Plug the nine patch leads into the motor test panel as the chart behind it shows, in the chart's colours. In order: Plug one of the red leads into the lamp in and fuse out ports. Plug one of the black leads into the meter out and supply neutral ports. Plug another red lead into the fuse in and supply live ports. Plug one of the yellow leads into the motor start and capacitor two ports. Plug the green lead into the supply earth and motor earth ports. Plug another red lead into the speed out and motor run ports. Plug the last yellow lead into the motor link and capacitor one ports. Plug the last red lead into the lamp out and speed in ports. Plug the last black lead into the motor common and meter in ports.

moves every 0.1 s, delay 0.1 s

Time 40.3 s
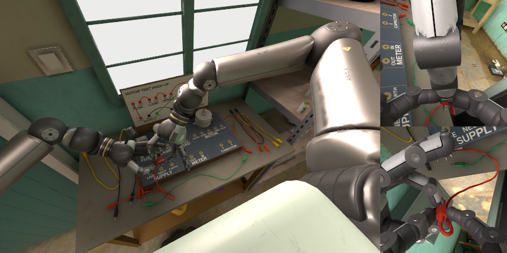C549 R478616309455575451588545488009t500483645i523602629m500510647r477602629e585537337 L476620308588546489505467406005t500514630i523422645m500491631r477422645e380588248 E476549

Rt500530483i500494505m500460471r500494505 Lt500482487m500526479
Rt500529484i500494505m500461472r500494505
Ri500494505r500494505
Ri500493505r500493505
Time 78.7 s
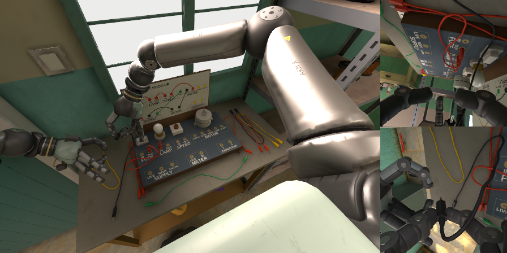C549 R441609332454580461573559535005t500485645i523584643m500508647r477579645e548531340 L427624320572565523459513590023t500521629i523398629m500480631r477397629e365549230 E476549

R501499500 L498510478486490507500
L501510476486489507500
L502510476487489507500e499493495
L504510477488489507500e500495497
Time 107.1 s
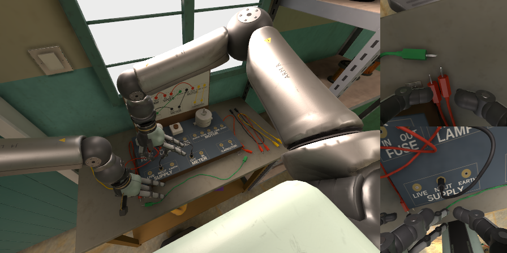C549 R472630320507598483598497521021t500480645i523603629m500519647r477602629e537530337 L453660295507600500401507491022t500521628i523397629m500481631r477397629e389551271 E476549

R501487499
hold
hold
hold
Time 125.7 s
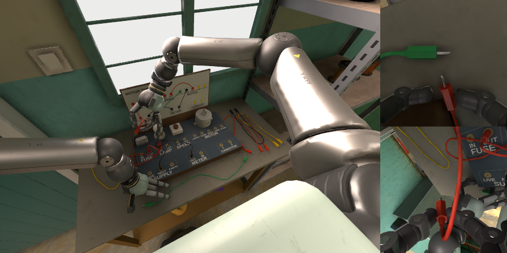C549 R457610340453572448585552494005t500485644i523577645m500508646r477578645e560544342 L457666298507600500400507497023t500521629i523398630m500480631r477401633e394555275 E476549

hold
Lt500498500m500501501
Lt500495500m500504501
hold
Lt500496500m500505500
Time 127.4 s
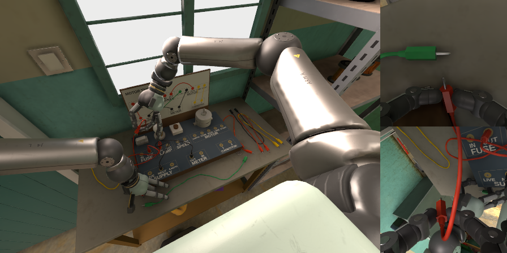C549 R457610340453572448585552494005t500485644i523577645m500508646r477578645e560544342 L457666298507600500400507496009t500518629i523404635m500491630r477405635e394555275 E476549

L501490499
L500489500t500496499i500505503
L500488500t500497499i500505503m500503498
Li500502502r500499499
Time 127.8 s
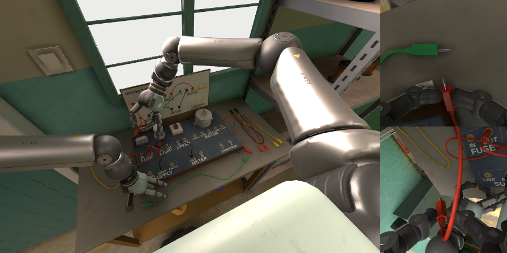C549 R457610340453572448585552494005t500485644i523577645m500508646r477578645e560544342 L457662298507600500400507496009t500518629i523410639m500491631r477408638e393553275 E476549

Li500499500
Li500498499
L501499499i500497498r500501500
R500498499500501499500 L500497499t500496498i500497497m500504498
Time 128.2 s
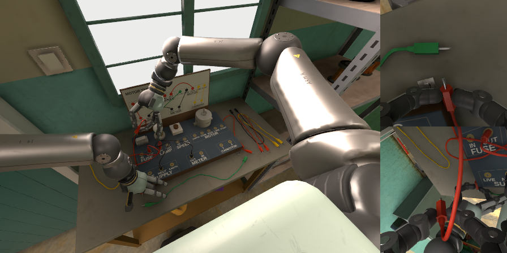C549 R457610340453572448585552494005t500485644i523577645m500508646r477578645e560544342 L457661298507600500400507496009t500518629i523410639m500491631r477407637e393552274 E476549

R497491498502503494500 L500489499t500493497i500498499m500508496r500503502
R492486497504505488500 L499481499500501500500t500491495i500502501m500512493r500505503
R486491496505506486500 L498478499501506495500t500490495i500506504m500513492r500507504
R483501496506506485500 L496480499501512490500t500490494i500504502r500507504
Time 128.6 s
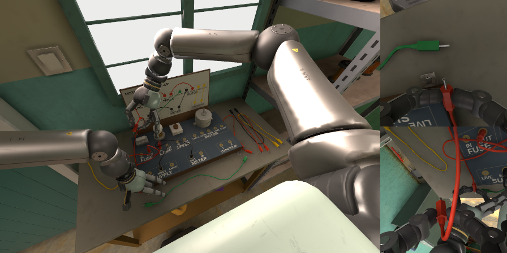C549 R453607339461580454591539490005t500485644i523577645m500508646r477578645e552538341 L457654298510600500400510500007t500517629i523411639m500492631r477413640e390548272 E476549

R486518497506507485500 L493481500501515489500t500489494i500504502m500515491r500506503
R490531498506507486500 L493480500501515489500t500489494i500503502m500516490
R496539499506507487500 L492478500502515488500t500488494i500504502r500502501e480490473
R498540499507508487500 L491477500503515488500t500488493m500517489r500499500
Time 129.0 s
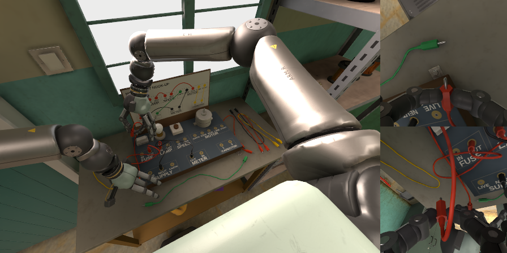C549 R450616339473589463596522484005t500485644i523577645m500508646r477578645e542536340 L455647298524597498405524519007t500516629i523414641m500492631r477418643e383545264 E476549

R499538498508508487500 L490477500503514488500i500501500m500518488
R499536498508508487500e467507491 L488477500504514488500t500488492m500519487r500498499
R499530498508508488500 L487478500504514488500t500487492
R500527499508508489500 L486479500505514488500m500520486
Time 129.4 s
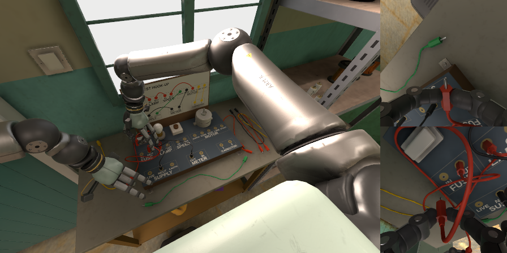C549 R449633339488596475596505474005t500485644i523577645m500508646r477578645e529540337 L450637298540591496417538541006t500516629i523416642m500492631r477416642e375542251 E476549

R501524499505505493500 L486479501506513488500
R501520499 L485479501506512488500t500486491i500501501m500521485r500501500
R502511499501500500500 L485480501506512488500
L485482501507512488500t500485490i500502501m500522484r500502501
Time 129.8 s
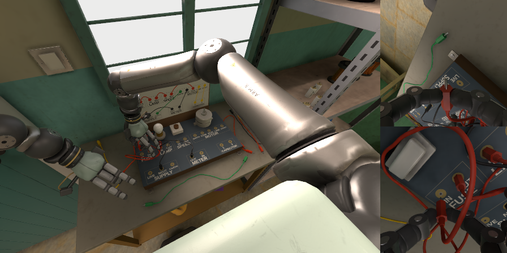C549 R449643339495598481595499469005t500485644i523577645m500508646r477578645e521544335 L443628299556583494435548559006t500516629i523416642m500492631r477417642e370541240 E476549

L485483501508512488500t500484489i500502501m500523483
R501499500 L486484500508512488500
L487485500508512487500i500502501m500524482r500502501
L488487501509511487500
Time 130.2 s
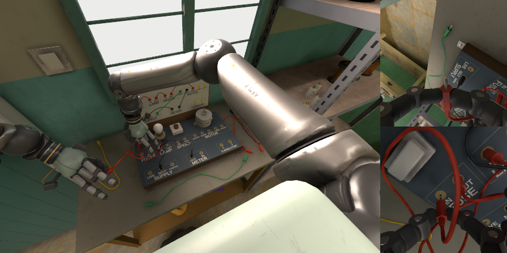C549 R449643339495598482595499469005t500485644i523577645m500508646r477578645e521545335 L437621299569572492456550574006t500516629i523418643m500492631r477418643e367541234 E476549

L488489501510510488500t500483488i500503501m500525480r500503502
L489490500510509488500
L491491499510509487500
L492492499510509487500e501500504
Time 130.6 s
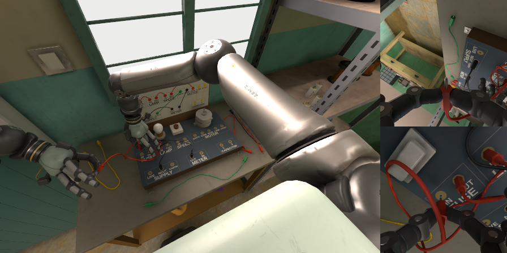C549 R449643339495598482595499469005t500485644i523577645m500508646r477578645e521545335 L431616300581558490480544588006t500516629i523421644m500492631r477421645e366543231 E476549

L493493500511508487500
L495494500511507488500
L498497499507504493500
L500498500i500501501r500501500
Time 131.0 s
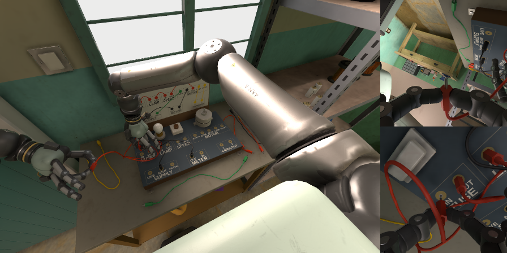C549 R449643339495598482595499469005t500485644i523577645m500508646r477578645e522545335 L428613300588546489495533594006t500515629i523421644m500492631r477421645e367543232 E476549

hold
R502499499
L502499499
hold
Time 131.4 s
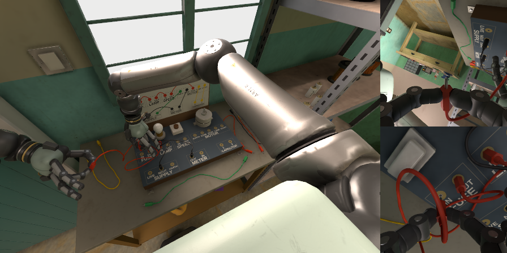C549 R449643339495598482595499469005t500485644i523577645m500508646r477578645e522545335 L428613300588545489495533594006t500515629i523422645m500492631r477422645e366543232 E476549

L502499499
L503499499
hold
hold
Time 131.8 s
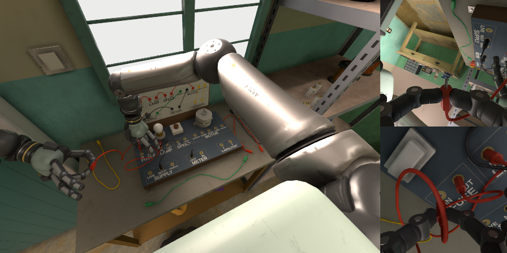C549 R449643339495598482595499469005t500485644i523577645m500508646r477578645e522545335 L429613300588545489495533594006t500515629i523422645m500492631r477422645e366544231 E476549

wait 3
R501501498499500500500
R500503497499500499500
R499505497
R499504497499500499500
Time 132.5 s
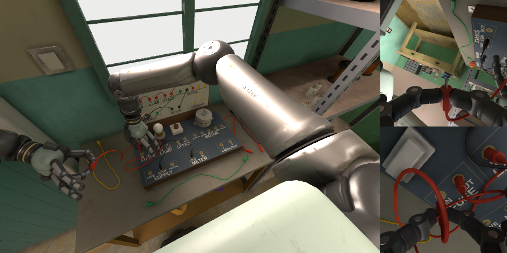C549 R449644339496598481595498469005t500485644i523577645m500508646r477578645e521545334 L428613300588546489495533594006t500515629i523422645m500492631r477422645e366544231 E476549

R501502498
hold
hold
hold
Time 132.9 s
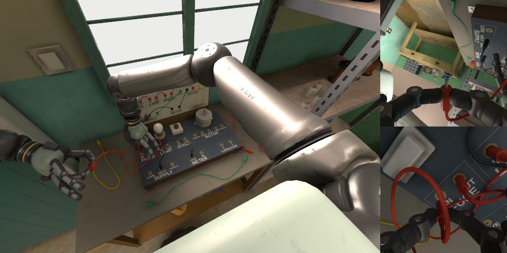C549 R448645338497598480595497469005t500485644i523578645m500508646r477578645e519546334 L429613300588545489495533594006t500515629i523422645m500492631r477422645e366544231 E476549

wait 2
R501501499
R501503498
R501504498
R501503499
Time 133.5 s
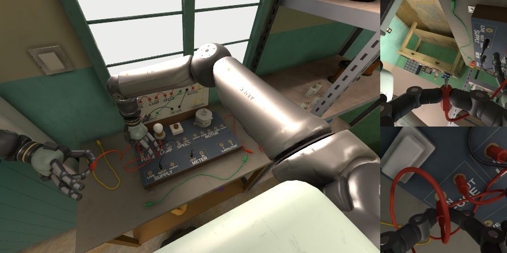C549 R448646338497598480595497469005t500485644i523578645m500508646r477578645e519547334 L429613300588545489495533594006t500515629i523422645m500492631r477422645e366544232 E476549

R502504500
R502506499
R502507499
R502508499
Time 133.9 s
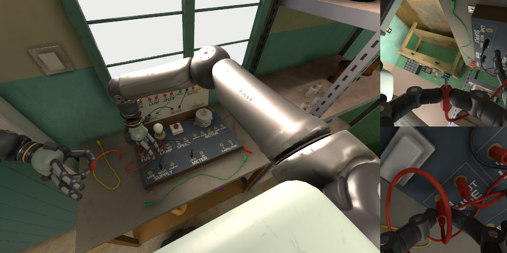C549 R448648338497598480595497469005t500485644i523578645m500508646r477578645e519548334 L428613300588545489495533594006t500515629i523422645m500492631r477422645e366544232 E476549

R502509500
R501509500
R502511499
R502512499
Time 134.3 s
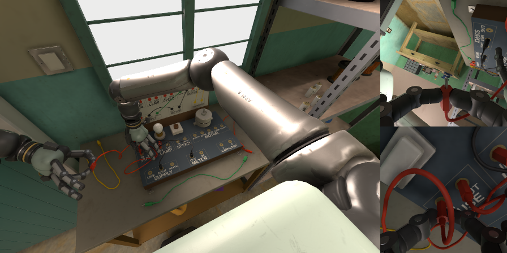C549 R448650338496598480595497469005t500486644i523578645m500509646r477578645e518549334 L428613300588546489495533594006t500515629i523422645m500492631r477422645e366544232 E476549

R503512499
hold
hold
hold
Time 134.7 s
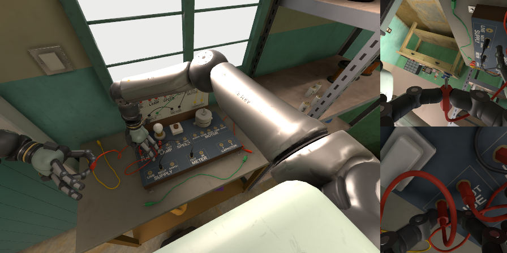C549 R448651338496598480595497469005t500487643i523578645m500509645r477578645e518550334 L428613300588546489495533594006t500515629i523422645m500492631r477422645e366544232 E476549

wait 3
R502504499t500517492m500472485
R503502499t500504499m500493498
R502502499t500499500m500499500
Rm500501500
R503502499t500499500
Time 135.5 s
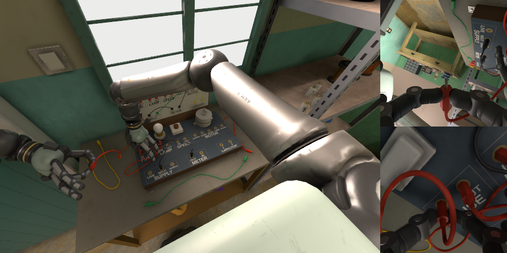C549 R448651338497598480595497469008t500485644i523578645m500511646r477578645e518550334 L428613300588545489495533594006t500515629i523422645m500492631r477422645e366544232 E476549

R503500499
R502490499t500496500i500502499m500503500r500502499
R502479499t500496500m500504500
R502468498t500496500
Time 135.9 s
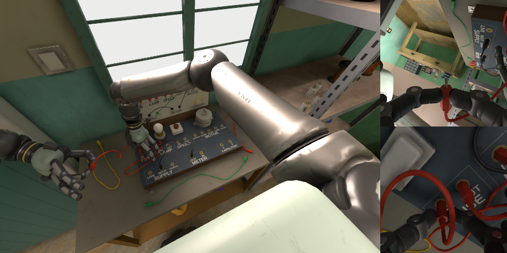C549 R448649338497598480595497469011t500483644i523578645m500512646r477578644e519549334 L429613300588545489495533594006t500515629i523422645m500492631r477422645e367544231 E476549

R501462496499500501500t500498500i500509495m500505500r500509495
R501459495495497505500t500499501i500516491r500515491
R500458494491495509500r500514492
R500456493488494511500i500514491r500510494
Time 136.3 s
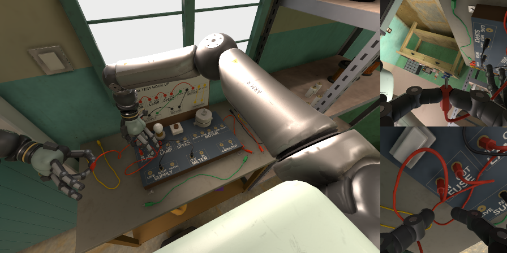C549 R448634337494597478596499471019t500480644i523586640m500517646r477586640e523541335 L429613300588545489495533594006t500515629i523422645m500492631r477422645e367544232 E476549

R499458490488494512500i500510493r500510493
R497459486489494513500
R495461481489494513500i500503497r500505496
R494464476489494513500i500501499m500501500
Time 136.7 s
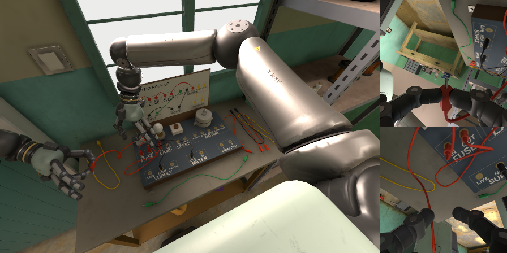C549 R446616332480590461597512478021t500480645i523601630m500518646r477600632e533536338 L428613300588545489495533594006t500515629i523422645m500492631r477422645e366544231 E476549

R492468473489494514500i500501499r500502499
R491475471489494515500i500504497
R491484471489495515500
R491494472490496514500i500502498
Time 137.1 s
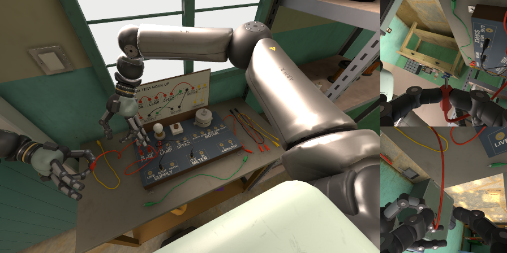C549 R442602321467577446594529484021t500480645i523601631m500519646r477603629e541539340 L428613300588545489495533594006t500515629i523422645m500492631r477422645e366544232 E476549

R491500475490496514500r500501499
R492505480490496515500
R494506486492497515500
R497504492495498510500
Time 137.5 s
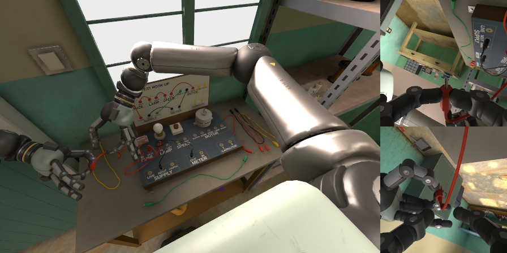C549 R438601311456560433587546484022t500480645i523603629m500519646r477601630e547552342 L428613300588545489495533594006t500515629i523422645m500492631r477422645e366544232 E476549

hold
hold
hold
hold
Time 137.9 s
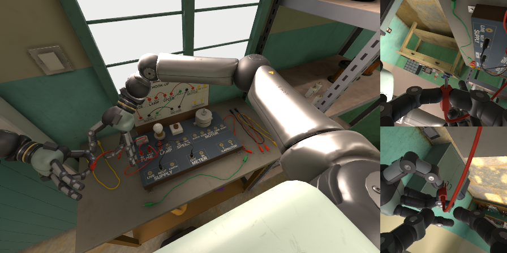C549 R436602309452553430583553483022t500480645i523603629m500519646r477601630e548557343 L428613300588546489495533594006t500515629i523422645m500492631r477422645e366544231 E476549

hold
R502500499
hold
R502500499
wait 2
R501499498501500500500
R500500494507501500500
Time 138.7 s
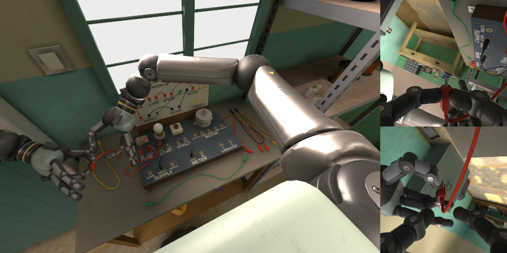C549 R436602309452553430583552483022t500480645i523603629m500519646r477601630e548557343 L428613300588545489495533594006t500515628i523422645m500492631r477422645e366544231 E476549

R499501489513501501500
R499501487516501501500
R498502487515501501500
R494507491509501501500
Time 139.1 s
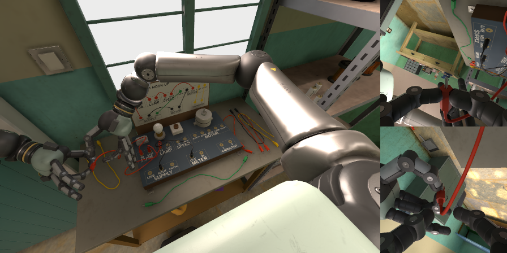C549 R435603305451563440583555491022t500480645i523603629m500519646r477601630e549553343 L428613300588545489495533594006t500515628i523422645m500492631r477422645e366544231 E476549

R491513494
R492513497501500500500
R495509497
R498504498
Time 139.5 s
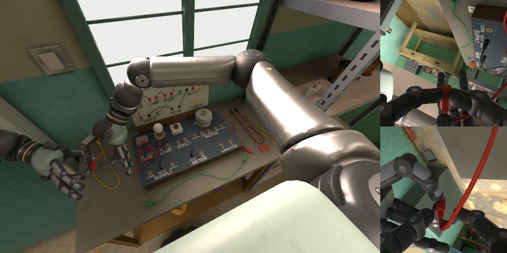C549 R432608303450568445582556495022t500480645i523603629m500519646r477601630e545554342 L428613300588545489495533594006t500515628i523422645m500492631r477422645e366544232 E476549

Lt500484490m500526479
R502499499
Rt500501500m500499500
Rt500504500m500496500
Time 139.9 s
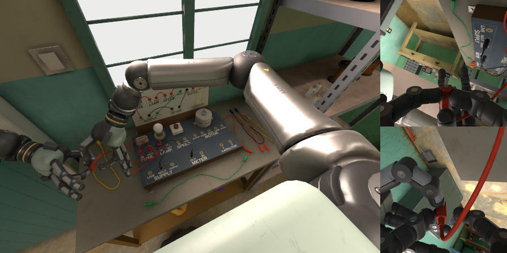C549 R431609302450568446582556495021t500480645i523603629m500519646r477601630e544554342 L428613300588546489495533594006t500515628i523422645m500492631r477422645e366544232 E476549

hold
Rt500504500m500496500
Rt500499500m500496500
Rt500499500m500496500
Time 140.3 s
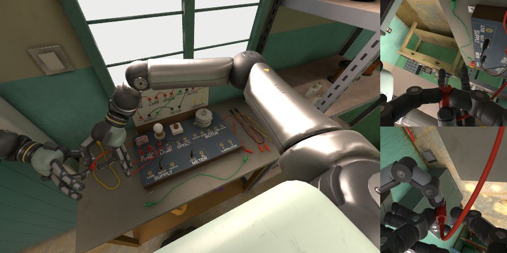C549 R431609302450568446582556495014t500482645i523603629m500515646r477601630e544554342 L428613300588545489495533594006t500515629i523422645m500492631r477422645e366544232 E476549

Rm500496500
Rm500496500
Rm500496500
Rm500496500
Rm500499500
Rt500511496i500497503m500485493r500499500
Rt500521491i500494505m500471482r500497503
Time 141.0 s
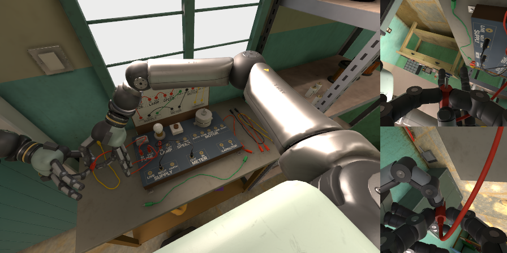C549 R431609302450568446582556495010t500481645i523603629m500509647r477601630e544554342 L428613300588545489495533594006t500515629i523422645m500492631r477422645e366544232 E476549

Rt500528485i500494505m500462472r500494505
Rt500526486i500494505m500463474r500494505
Rt500526486i500494505m500463474r500494505 Lm500526478
Ri500494505r500494504
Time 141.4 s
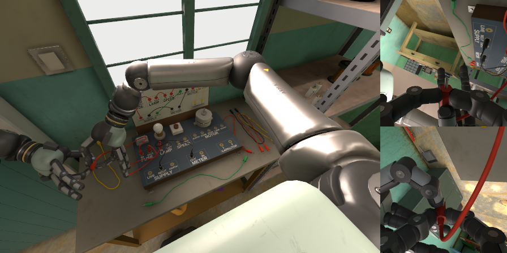C549 R431609302450568446582556495005t500484644i523597634m500508645r477596635e544554342 L428613300588546489495533594006t500515629i523422645m500492631r477422645e366544232 E476549

Ri500493505
Rr500497502
Rr500495503
Ri500498501r500495503
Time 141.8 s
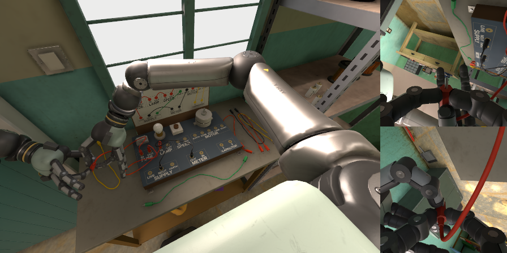C549 R431609302450568446583556495005t500484644i523590640m500508645r477590639e544554342 L428613300588546489495533594006t500515629i523422645m500492631r477422645e366544232 E476549

R502498500i500498501
Ri500497501r500497502
R502498500i500497502r500497501
Ri500496502r500498501
Ri500495502
